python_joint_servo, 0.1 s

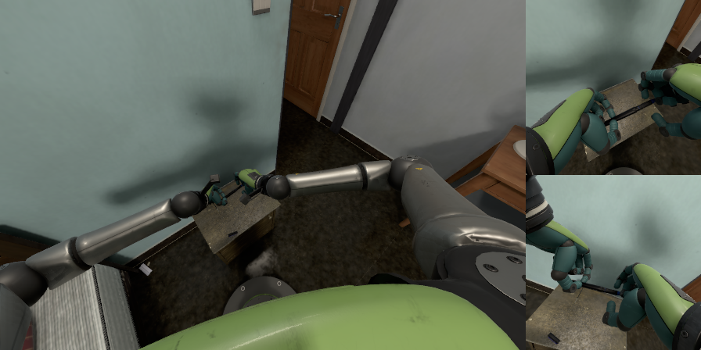R joints 56 41 -94 111 5 -44 88, 496 -26 352, 15 33 -93, 92 30 25, 15, tips 17 26 106, 17 68 108, 6 43 74, -10 40 66, -22 39 59. L joints 47 40 -81 110 25 -58 108, 478 40 329, -6 -54 -84, -94 -25 22, 0, tips 18 -37 106, 20 -56 108, 6 -45 62, -10 -43 56, -22 -42 51. Camera 121 -19 949, 57 -15 -81, -25 -97 0
right.servo_j([0.982, 0.711, -1.634, 1.943, 0.089, -0.771, 1.540])
right.gripper.move(0.015)
right.move_thumb(0.017, 0.026, 0.106)
right.move_index(0.017, 0.068, 0.108)
right.move_middle(0.006, 0.043, 0.074)
right.move_ring(-0.010, 0.040, 0.066)
right.move_little(-0.022, 0.039, 0.059)
left.servo_j([0.823, 0.691, -1.412, 1.924, 0.437, -1.013, 1.877])
left.gripper.move(0.000)
left.move_thumb(0.018, -0.037, 0.106)
left.move_index(0.020, -0.056, 0.108)
left.move_middle(0.006, -0.045, 0.062)
left.move_ring(-0.010, -0.043, 0.056)
left.move_little(-0.022, -0.042, 0.051)

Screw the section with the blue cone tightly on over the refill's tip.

right.servo_j([0.763, 0.725, -1.523, 1.945, -0.403, -0.755, 1.647])
right.move_index(0.018, 0.067, 0.107)
right.move_little(-0.021, 0.039, 0.059)
left.servo_j([0.916, 0.683, -1.417, 1.809, 0.871, -0.976, 1.673])
left.move_thumb(0.019, -0.050, 0.099)
left.move_index(0.021, -0.043, 0.098)
left.move_middle(0.006, -0.045, 0.063)
left.move_ring(-0.010, -0.043, 0.055)
